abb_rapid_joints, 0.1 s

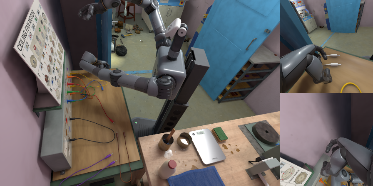R joints 132 74 -99 89 -83 61 -62, 629 -92 506, 49 66 -57, 67 -71 -24, 18, tips 17 23 107, 26 70 109, 6 44 75, -13 40 66. L joints 81 2 -88 25 -44 81 109, 506 -160 52, -33 14 -93, 29 96 4, 18, tips 17 -22 108, 26 -70 109, 6 -44 75, -13 -40 67. Torso joints 645. Base. Camera 258 825 951, -5 -67 -74, -98 -9 16
T_ROB_R: MoveAbsJ [131.7,73.7,-98.5,89.3,-83.3,61.4,-62.4], vmax, fine, tool0;
T_ROB_R: g_MoveTo 18.0;
T_ROB_R: Set_thumb [17.5,22.5,107.3];
T_ROB_R: Set_index [26.1,70.3,109.0];
T_ROB_R: Set_middle [5.6,43.9,74.7];
T_ROB_R: Set_ring [-13.1,39.9,66.4];
T_ROB_L: MoveAbsJ [81.5,2.0,-87.8,25.0,-43.9,81.2,109.1], vmax, fine, tool0;
T_ROB_L: g_MoveTo 18.0;
T_ROB_L: Set_thumb [17.1,-22.4,107.5];
T_ROB_L: Set_index [26.1,-70.0,109.4];
T_ROB_L: Set_middle [5.6,-43.9,74.8];
T_ROB_L: Set_ring [-13.1,-40.1,66.8];
Set_torso [645.5];
Set_base [0.0,0.0,0.0];

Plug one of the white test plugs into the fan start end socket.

T_ROB_R: g_MoveTo 17.9;
T_ROB_R: Set_thumb [17.6,23.2,107.6];
T_ROB_R: Set_index [26.4,69.9,108.5];
T_ROB_R: Set_middle [5.6,43.9,74.5];
T_ROB_R: Set_ring [-13.3,39.9,66.5];
T_ROB_L: MoveAbsJ [79.9,-0.2,-88.5,24.2,-44.4,79.7,108.2], vmax, fine, tool0;
T_ROB_L: g_MoveTo 10.2;
T_ROB_L: Set_thumb [17.1,-27.5,107.5];
T_ROB_L: Set_index [25.1,-64.0,108.4];
T_ROB_L: Set_middle [5.6,-44.0,74.6];
T_ROB_L: Set_ring [-13.5,-40.1,66.9];
